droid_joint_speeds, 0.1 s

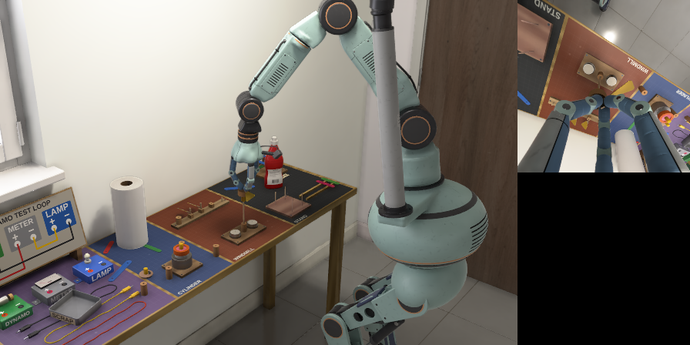R joints -38 23 113 -13 34 -41, 346 277 174, 5 2 -100, 3 100 2, 5, tips 0 -10 147, 8 5 146, -9 7 147. Torso joints 219. Camera -777 1593 1021, 57 -70 -42, -77 -63 0

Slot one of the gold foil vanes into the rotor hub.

[0.00, 0.00, 0.00, 0.00, 0.00, 0.00, 0.89, 0.000, 0.000, 0.000, 0.000, 0.000, 0.000, 0.010, -0.005, 0.008, 0.000]
